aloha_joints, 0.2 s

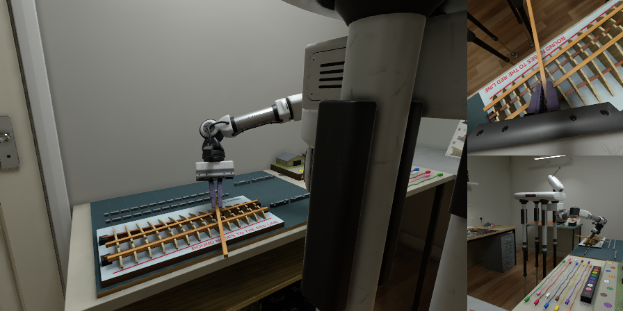R joints 54 107 -102 112 -47 83 71, 591 50 85, -49 19 -85, 38 93 -1, 7. Torso joints 645. Base. Camera -5 346 388, 84 -49 -24, -51 -86 0
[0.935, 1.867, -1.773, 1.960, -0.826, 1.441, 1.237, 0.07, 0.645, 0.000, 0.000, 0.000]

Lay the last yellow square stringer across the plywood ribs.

[1.023, 1.908, -1.773, 2.082, -0.777, 1.188, 1.568, 0.00, 0.645, 0.000, 0.000, 0.000]
